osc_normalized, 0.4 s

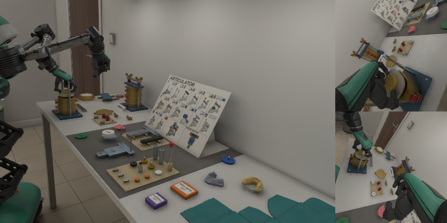R 606 -180 262, -1 1 -100, 20 98 1, 26, tips 17 18 107, 16 76 107, 6 44 74, -10 40 66, -22 39 59. L 426 55 126, 0 11 -99, -100 6 1, 28, tips 16 -18 107, 16 -77 108, 7 -45 63, -10 -43 55, -22 -42 51. Base. Camera 650 -1449 513, 22 93 -31, 98 -21 6

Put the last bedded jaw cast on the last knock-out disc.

[0.000, 0.000, 0.000, 0.000, 0.000, 0.000, 0.44, 0.000, 0.000, 0.000, 0.000, 0.000, 0.000, 0.000, 0.000, 0.000, 0.000, 0.000, 0.000, 0.000, 0.000, 0.000, -0.004, 0.004, -0.018, -0.010, -0.001, 0.025, 0.73, 0.000, 0.000, 0.000, 0.000, 0.000, 0.000, 0.000, 0.000, 0.000, 0.000, 0.000, 0.000, 0.000, 0.000, 0.000, 0.000, 0.000, 0.000]
